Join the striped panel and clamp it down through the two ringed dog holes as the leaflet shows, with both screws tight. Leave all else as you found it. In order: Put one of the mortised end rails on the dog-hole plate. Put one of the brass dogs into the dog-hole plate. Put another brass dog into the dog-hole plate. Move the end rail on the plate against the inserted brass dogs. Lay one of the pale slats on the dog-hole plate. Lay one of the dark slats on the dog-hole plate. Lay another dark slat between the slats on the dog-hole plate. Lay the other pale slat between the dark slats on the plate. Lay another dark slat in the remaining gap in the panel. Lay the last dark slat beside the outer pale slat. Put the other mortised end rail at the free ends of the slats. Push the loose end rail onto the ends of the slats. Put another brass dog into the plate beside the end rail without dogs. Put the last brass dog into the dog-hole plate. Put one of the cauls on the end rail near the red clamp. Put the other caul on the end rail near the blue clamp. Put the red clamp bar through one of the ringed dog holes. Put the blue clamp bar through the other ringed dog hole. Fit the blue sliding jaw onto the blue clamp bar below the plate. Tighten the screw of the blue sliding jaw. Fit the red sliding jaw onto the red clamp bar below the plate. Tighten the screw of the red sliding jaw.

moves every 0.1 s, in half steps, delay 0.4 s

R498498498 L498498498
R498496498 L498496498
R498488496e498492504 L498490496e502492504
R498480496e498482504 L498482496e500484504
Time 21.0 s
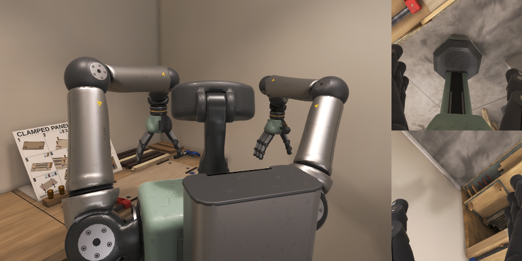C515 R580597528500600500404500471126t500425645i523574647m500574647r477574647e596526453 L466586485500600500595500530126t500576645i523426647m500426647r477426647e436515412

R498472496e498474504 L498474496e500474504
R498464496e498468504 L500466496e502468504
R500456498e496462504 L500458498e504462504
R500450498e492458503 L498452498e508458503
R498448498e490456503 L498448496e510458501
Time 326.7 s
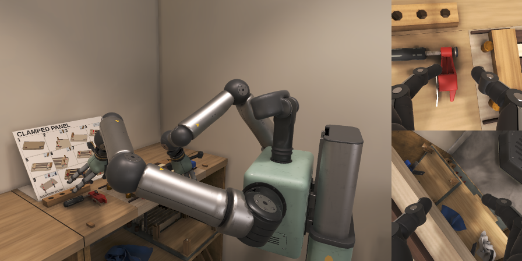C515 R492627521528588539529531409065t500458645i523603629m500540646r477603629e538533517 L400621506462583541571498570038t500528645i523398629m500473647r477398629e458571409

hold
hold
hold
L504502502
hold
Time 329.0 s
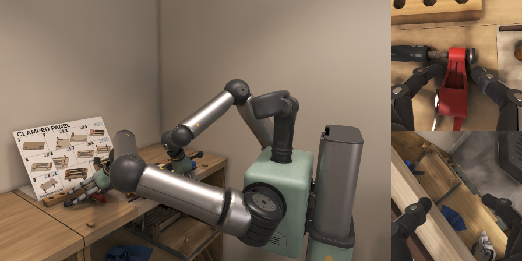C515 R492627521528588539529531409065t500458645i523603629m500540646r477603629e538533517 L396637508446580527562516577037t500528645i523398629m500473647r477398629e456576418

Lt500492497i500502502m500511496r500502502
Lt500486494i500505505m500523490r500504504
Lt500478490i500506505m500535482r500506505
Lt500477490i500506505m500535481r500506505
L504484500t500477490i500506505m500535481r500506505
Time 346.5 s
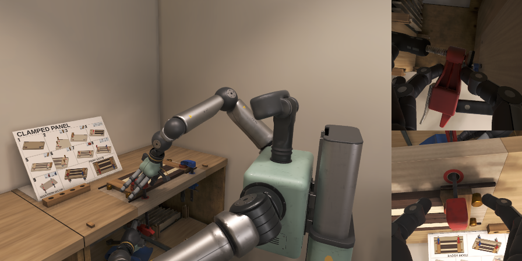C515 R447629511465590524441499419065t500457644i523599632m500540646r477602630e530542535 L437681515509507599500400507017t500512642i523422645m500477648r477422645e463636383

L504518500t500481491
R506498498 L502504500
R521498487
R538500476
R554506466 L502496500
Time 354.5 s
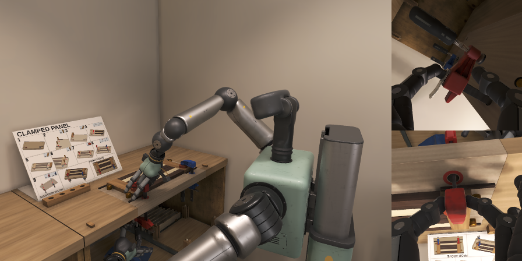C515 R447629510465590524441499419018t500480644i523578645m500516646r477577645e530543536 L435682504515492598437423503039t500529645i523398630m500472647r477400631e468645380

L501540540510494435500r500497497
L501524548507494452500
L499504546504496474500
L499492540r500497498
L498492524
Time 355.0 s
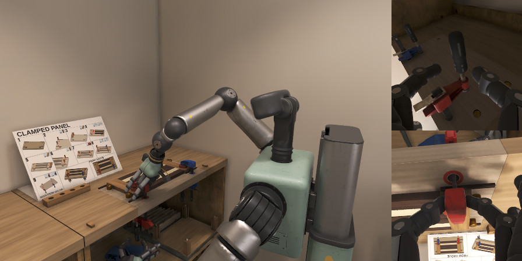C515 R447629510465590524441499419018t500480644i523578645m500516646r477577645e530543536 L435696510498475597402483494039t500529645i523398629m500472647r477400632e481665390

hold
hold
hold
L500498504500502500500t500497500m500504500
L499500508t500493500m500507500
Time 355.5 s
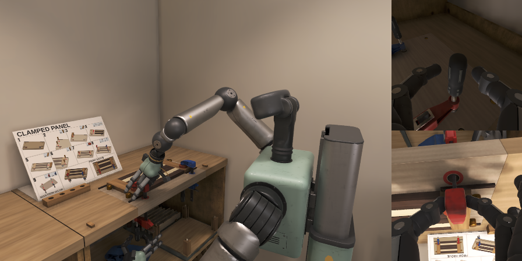C515 R447629510465590524441499419018t500480644i523578645m500516646r477577645e530543536 L434697520492473596400500491039t500529645i523398629m500472647r477398630e485671399

Lt500490500m500510500
Lt500489500m500511500
Lt500494498i500502501m500510497r500502501
Lt500499500i500499500m500501500r500499500
Lt500492497i500502502m500514495r500502501
Lt500482493i500503503m500527488r500503503
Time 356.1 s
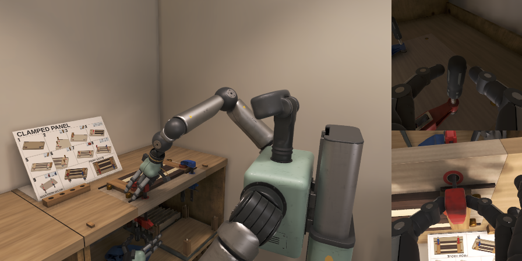C515 R447629510465590524441499419018t500480644i523578645m500516646r477577645e530543536 L434697521492473596400500492025t500522645i523398629m500480647r477398629e484670401

Lt500474488i500506505m500537479r500506505
L502496500500502500500i500506505r500506505
L504482496506512500500i500506505r500506505
L508468495514524499500i500506505m500535480r500507505
L504454498520536497500t500476489i500507505r500507504
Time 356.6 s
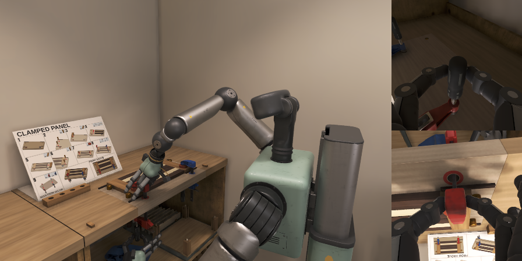C515 R447629510465590524441499419018t500480644i523578645m500516646r477577645e530543536 L434697521492473596400500492016t500518644i523401632m500484646r477401632e484670401

L500450500524546498500i500506504m500534481r500507504
L500448500524544498500t500477489r500507504
L504452498520536497500t500479491i500504502r500507504
L506460496514522499500t500481492i500504502r500507504
L508468497508510499500i500504502m500535480r500507503
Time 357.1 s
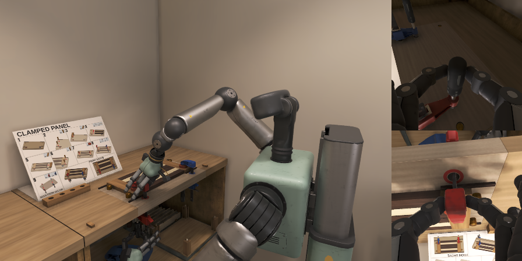C515 R447629511465590524441498419018t500480644i523578645m500516646r477577645e530542536 L435691520512463592401501513016t500517644i523409639m500484646r477411639e481669406

L510478495i500504502
L508484497i500504502m500534481
Li500504502r500501501
hold
L508486499502498502500t500479491i500503501m500534480
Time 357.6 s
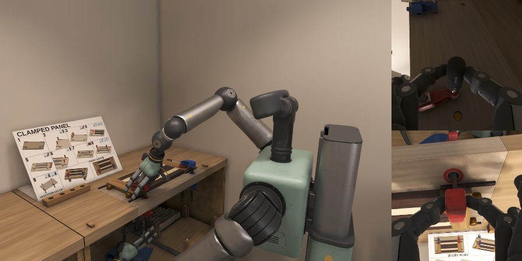C515 R447628511465590524441498420018t500480644i523578645m500516646r477577645e530542536 L435683520529452582406501534016t500517643i523416642m500483647r477422644e477665420

L510494501502472502500t500478490m500536479
L512500503504444502500i500502501m500536478
L512502501504428502500t500477489
L512500503502422500500e574554449
L512500503500418500500m500537478e578550479
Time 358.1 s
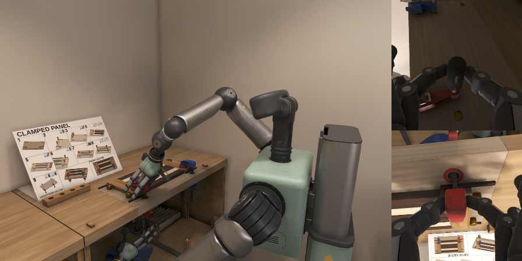C515 R447628511465590524441498420018t500480644i523578645m500516646r477577645e530542536 L435683520522452585403500525016t500517644i523421645m500483647r477422645e479667415

L512500503500418500500e585550514
L510500505502418500500e591548550
L508500507502418498500
L505500508500418498500
L503500508500418500500
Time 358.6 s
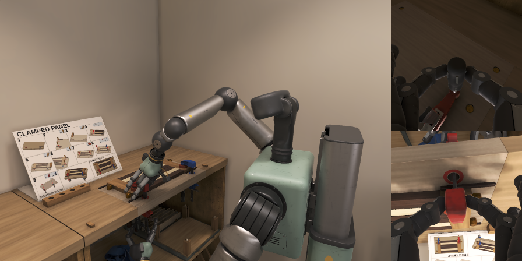C515 R447629511465590524441498420018t500480644i523578645m500516646r477577645e530543536 L436683521462450578410499455016t500517644i523422645m500483647r477422645e499681405

L503500508500440500500
L504500504500474498500
L502500500500492498500
hold
hold
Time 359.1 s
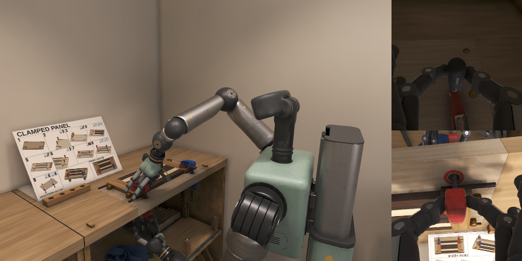C515 R447629511465590524441498419018t500480644i523578645m500516646r477577645e530543536 L437683522422449535459499409016t500517644i523422645m500484647r477422645e522686434

Lm500535480
L504502502t500489496m500518493
L508502505t500501500m500501500
Lm500499500e494496506
hold
Lt500498499m500498500
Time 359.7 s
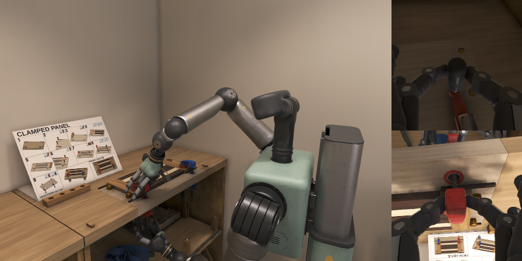C515 R447629511465590524441498420018t500480644i523578645m500516646r477577645e530543536 L437683522420450533463499407016t500517644i523422645m500484647r477422645e523686436

L502500500500506500500t500499499m500498500
L498498496500534500500t500503499i500497499m500494500r500497499e471512422
L497498492500566500500t500506500i500486492m500493500r500487493
L497498490500580500500t500506500i500483490r500482489
L495498490500582500500i500483489r500483489
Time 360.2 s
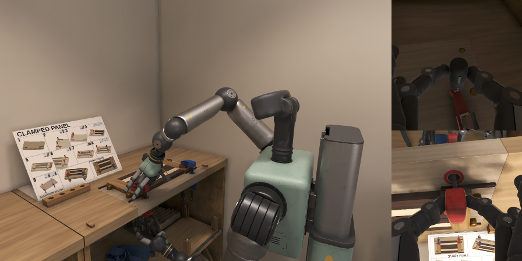C515 R447629511465590524441498419018t500480644i523578645m500516646r477577645e530543536 L437683522420450533462499407022t500522645i523422645m500482647r477422645e522686436

L492498493498582502500t500501501i500488491r500487491
L492498495498582502500i500493494r500492494
L488498493500582502500i500496496
L490500495500580500500t500499500r500498498
L490498497498568500500
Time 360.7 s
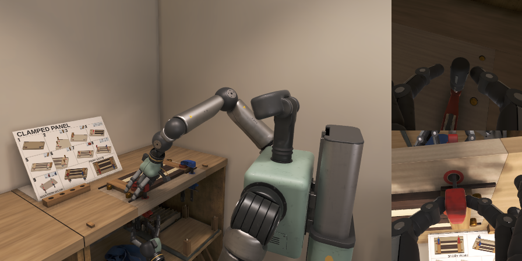C515 R447629511465590524441498420018t500480644i523578645m500516646r477577645e530543536 L437683521454450574415500447035t500528644i523404635m500475647r477404635e500682406

L492496499498554502500r500499499
L494498502498548502500r500497497
L496496502500534500500
L500494500500516500500r500497497
hold
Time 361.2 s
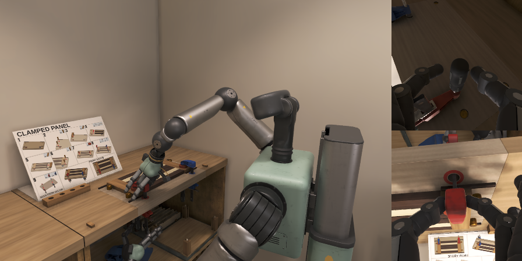C515 R447629511465590524441498420018t500480644i523578645m500516646r477577645e530543536 L436684520513450586401500515035t500527645i523402633m500475647r477400631e481669415

Lr500497497
Lm500502499r500498498
Lt500496500m500505499
L500498498t500493500m500508500
Lt500490500m500510500
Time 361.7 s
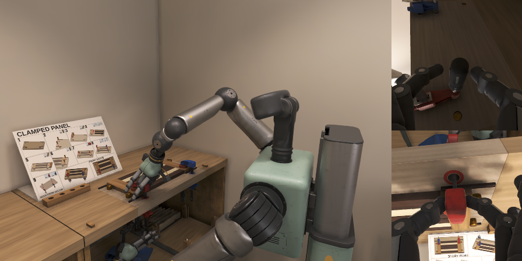C515 R447629511465590524441498420018t500480644i523578645m500516646r477577645e530543536 L435684520530451582406500535035t500527645i523402633m500475647r477400631e478664425

L502496502t500495500m500505500
Lt500499500
Lt500493497i500497497m500512495r500498498
Lt500483493i500499500m500526488r500501501
Lt500475488i500503502m500536479r500504503
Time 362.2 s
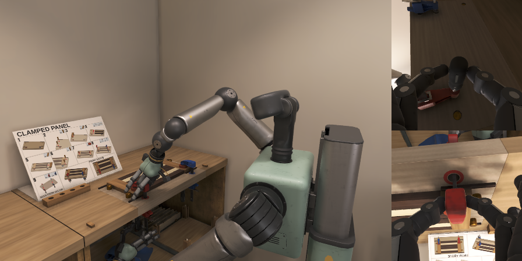C515 R447629511465590524441498420018t500480644i523578645m500516646r477577645e530543536 L435684520530451582406500534020t500521645i523402633m500483647r477400632e477664425

L504498502500488500500i500505504r500506505
L508498503500468500500t500475488i500506505m500535479r500507505
L510498501500456500500i500507505r500507505
L510498501500448500500i500505503
L512498503500436500500i500503502r500505503
L512498505502424500500i500504502
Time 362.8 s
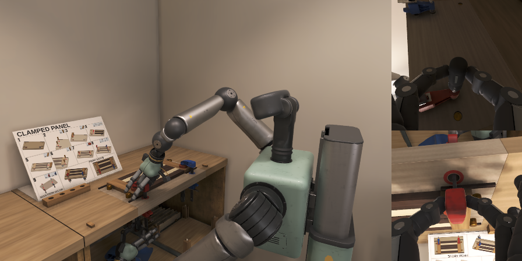C515 R447629511465590524441498420018t500480644i523578645m500516646r477577645e530543536 L435683520521451584403500524016t500519644i523406636m500485646r477406637e480668417

L512496507502420500500i500505503r500504502
L511496509500418500500r500504502
L509498511500416500500i500504502r500504502
L507498511500418500500m500535480r500504502
L505498512500418500500
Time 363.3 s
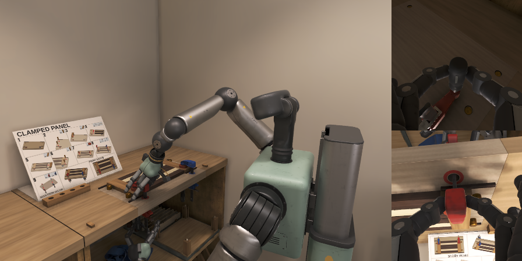C515 R447629511465590524441499420018t500480644i523578645m500516646r477577645e530543536 L436684521468450581407499463016t500519644i523414641m500485646r477414641e497680404

L505498512500426500500i500503501r500504502e572492655
L505498510500456500500e535484605
Li500503501
hold
hold
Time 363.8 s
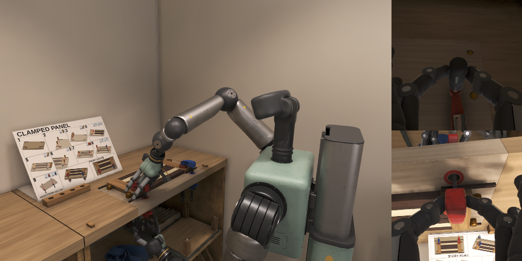C515 R447629511465590524441498419018t500480644i523578645m500516646r477577645e530543536 L437683522422450538457499410016t500519644i523419644m500485646r477419644e521686432

L502498502t500483494m500524489
L502500500t500496499m500506498
Lt500501500m500499500
Li500499500
L500498500t500500499
L500498500500506500500t500500499m500499500
L496498496500534500500t500503500m500497500e475512424
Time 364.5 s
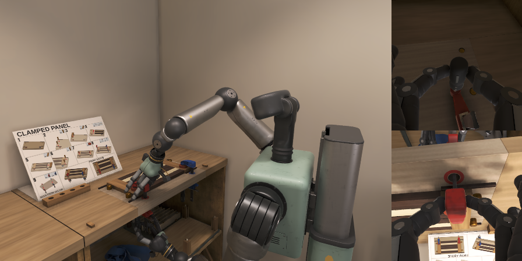C515 R447629511465590524441498420018t500480644i523578645m500516646r477577645e530543536 L437684522420450533462499407020t500522645i523421645m500484646r477421645e522685436

L495496492500564500500t500503500m500496500
L497496488500578500500m500497500
L497500490500582500500i500489494m500496500r500488494
L494500494498584502500i500484490m500496500r500484490
L490498495498584502500i500483489r500484489
L490498495500582500500i500488491r500488491
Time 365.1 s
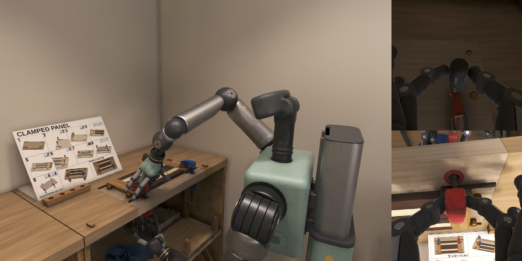C515 R447629511465590524441498420018t500480644i523578645m500516646r477577645e530543536 L437683522434450556435500424026t500525645i523420645m500481646r477421645e511686414

L490500495500580500500i500492493r500491493
L492500497498568502500i500495496
L492498499498556502500m500500501r500497497
L494496502498552500500i500498499
L498494502500536500500
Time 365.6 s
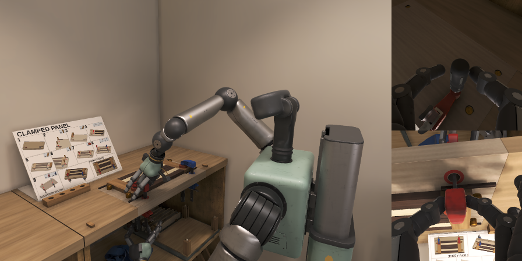C515 R447629511465590524441498420018t500480644i523578645m500516646r477577645e530543536 L436684521491450586400500490031t500525645i523402633m500477646r477402633e487674407

L500494500500516500500
Li500499499
hold
Lm500501500
Lt500497501m500505500
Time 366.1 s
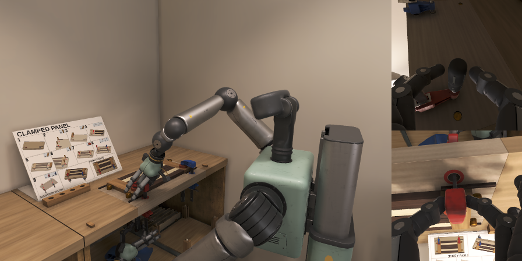C515 R447629511465590524441498420018t500480644i523578645m500516646r477577645e530543536 L435684520529450582406500534031t500525645i523398630m500477647r477398629e478664426

L500498498t500494501m500506500
Lt500490500m500506499
Lt500494500m500506500
L504496500t500499500m500502500
Lt500490496i500501500m500516494r500503503
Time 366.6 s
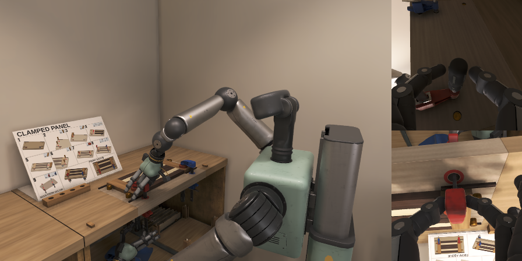C515 R447629511465590524441498420018t500480644i523578645m500516646r477577645e530543536 L435684520530450582406500535027t500524645i523399630m500479647r477398629e477664426

Lt500480491i500503503m500529485r500505504
Lt500476488i500506505m500534481r500506505
L504498500500488502500t500477489i500506505m500532482r500506505
L506498500500468502500t500476489i500507505m500534481r500506505
L508498499500454500500t500475488m500536479r500507505
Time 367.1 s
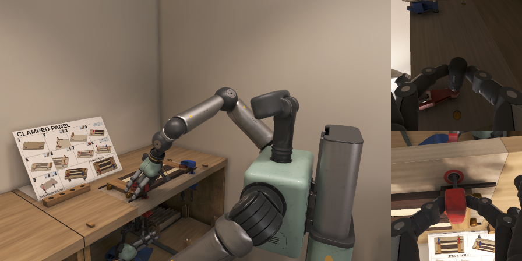C515 R447629511465590524441498420018t500480644i523578645m500516646r477577645e530543536 L435683520530451582406500535017t500519645i523402633m500484646r477400631e477664425

L510498501500448500500i500503502r500507504
L512498503502436500500r500507504
L512498505502424500500i500499499m500536479r500507504
L512496505502418500500r500507504
L512496507500418500500r500507504
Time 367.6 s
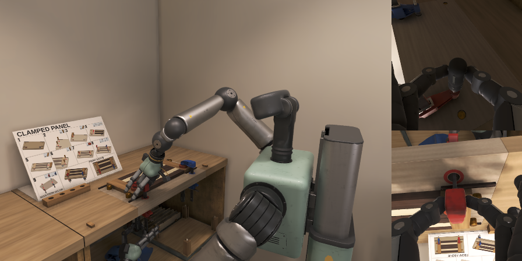C515 R447629511465590524441498420018t500480644i523578645m500516646r477577645e530543536 L435683520505451587400499505016t500518644i523412641m500485646r477410639e485672409

L509498509500418498500r500506503
L509498511502418500500
L507498513502416500500
L505498512500426500500
L505498508500458500500
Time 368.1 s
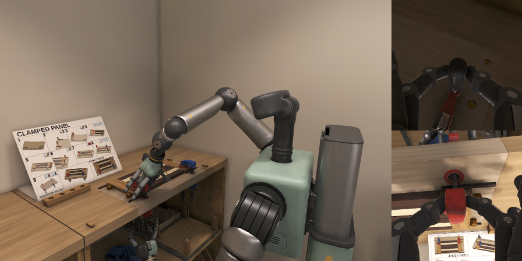C515 R447629511465590524441498420018t500480644i523578645m500516646r477577645e530543536 L436683521445450567423499437016t500518644i523416643m500485646r477419644e508685410

hold
Lm500534481r500501500
hold
Lt500482492i500497498m500524489
L502500500t500496498i500499500m500506498r500499500
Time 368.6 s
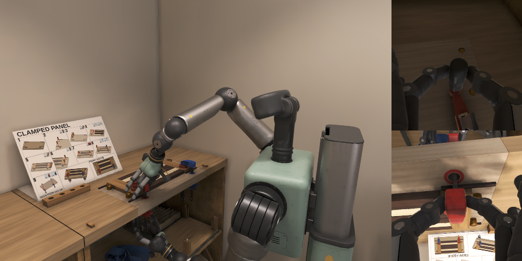C515 R447629511465590524441498420018t500480644i523578645m500516646r477577645e530543536 L437683522420450533462499407016t500519645i523416643m500486645r477421645e524686436

L504500498t500501500m500500501
Lm500499500
hold
Lt500500499i500501501m500500499
L500498498500510500500t500503500i500497498m500496500r500496498
L496496496500538500500t500504499i500491494m500493500r500488493
L497496492500564500500t500504500i500489493m500494501r500485491
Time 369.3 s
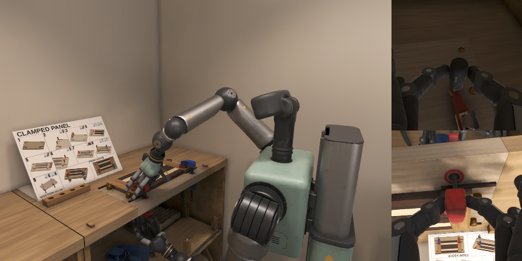C515 R447629511465590524441498420018t500480644i523578645m500516646r477577645e530543536 L437684522420450533462499407021t500522645i523416643m500483646r477421645e524686436

L497498490500578500500t500502500i500485489r500485490
L495498492498582500500i500490492r500487491
L492498493498584502500t500499500
R502502498 L492498495500582502500i500496496r500495496
L490500495500582502500i500497497r500498498
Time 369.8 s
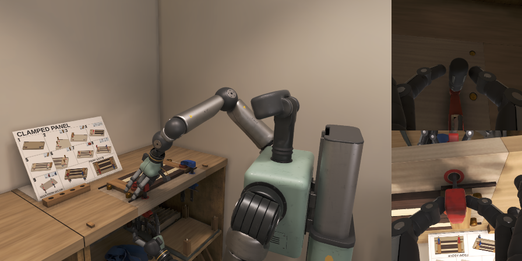C515 R447629511465590524441498420018t500480644i523578645m500516646r477577645e530543536 L437683521440450562428500430030t500526645i523406636m500477646r477407637e511686413

L490500497498580500500
L490498497498568500500r500498498
L492496499498556500500i500499499r500497497
L496498502500548500500
L498496500500534502500
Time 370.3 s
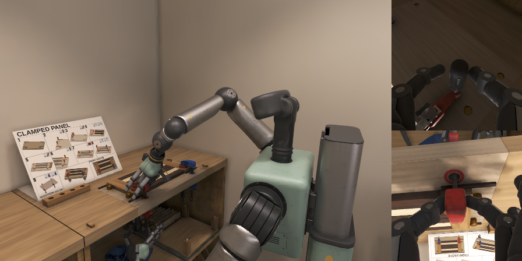C515 R447629511465590524441498420018t500480644i523578645m500516646r477577645e530543536 L436684520499450587400500499030t500525645i523398630m500477646r477400631e487674407

L500494500
hold
L502498500500500500500
L502498500
Lr500498498
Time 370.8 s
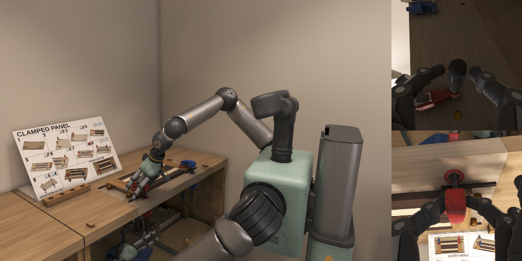C515 R447629511465590524441498420018t500480644i523578645m500516646r477577645e530543536 L435684520530451582406500534030t500525645i523398629m500477646r477400631e477664425

Lt500496500m500504500
L504498498t500493500m500505500
Lt500495500r500497497
Lt500495500m500505500
Lt500501500m500505500
Lt500498499m500502499
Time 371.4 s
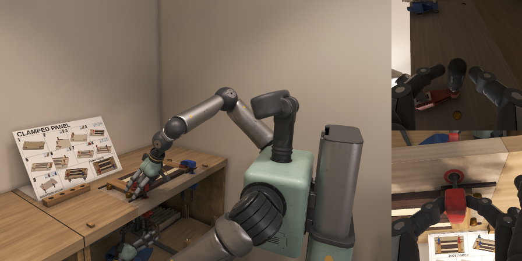C515 R447629511465590524441498420018t500480644i523578645m500516646r477577645e530543536 L435684520530451582406500534027t500523645i523398629m500479647r477401632e477664425

Lt500488495i500503503m500516493r500498499
Lt500478491i500505504m500529485r500501501
L504498500500486500500t500474488i500506505m500535480r500505504
L508498499500466500500i500506505r500506505
L508498499500454500500t500475488i500506505r500507505
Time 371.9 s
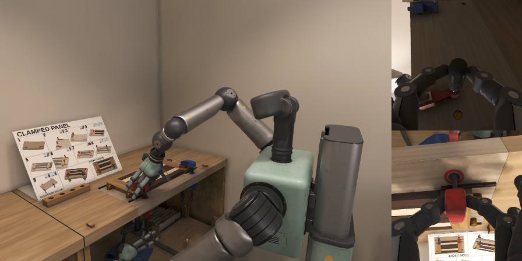C515 R447629511465590524441498420018t500480644i523578645m500516646r477577645e530543536 L435684520530451582406500534020t500521645i523398629m500483646r477401632e477664425

L510498499500444500500i500507505r500506504
L512498501502430500500i500507504r500505503
L512498503502422500500i500507504r500506504
L512496505500418500500i500507504r500506504
L512496505500418500500i500507504r500506503
